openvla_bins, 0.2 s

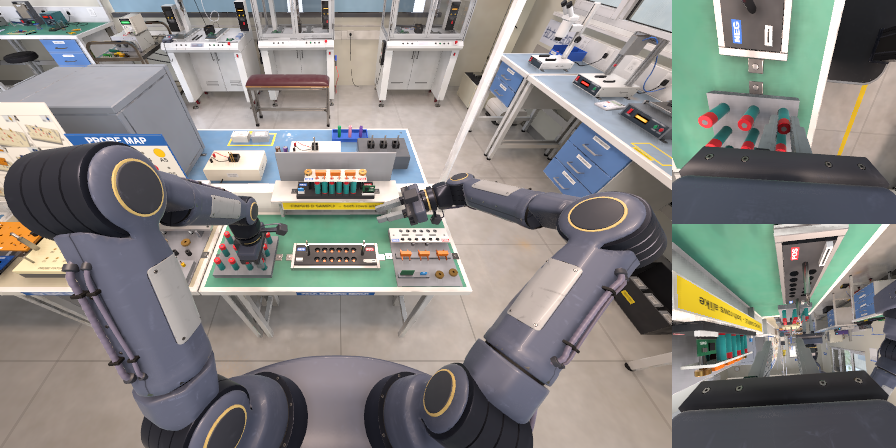R 132 -30 717, -91 27 32, 0 77 -64, 32. L -225 112 732, 0 64 77, 0 77 -64, 17. Base. Head 0 50. Camera 696, 0 -64 -77

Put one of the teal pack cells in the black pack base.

128 128 128 128 128 128 75 128 122 122 128 128 128 0 128 128 128 128 128
